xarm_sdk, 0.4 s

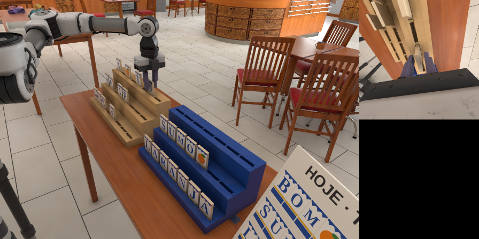R 695 95 192, 0 0 -100, 100 0 0, 26. Base. Camera 269 -709 592, 49 69 -52, 82 -57 2
arm.set_servo_cartesian([695.2, 95.1, 192.4, -179.8, 0.0, 89.9])
arm.set_gripper_position(203)
base.move(0.0, 0.0, 0.0)

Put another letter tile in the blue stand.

arm.set_servo_cartesian([695.2, 95.2, 184.4, -179.8, 0.3, 89.9])
arm.set_gripper_position(2)
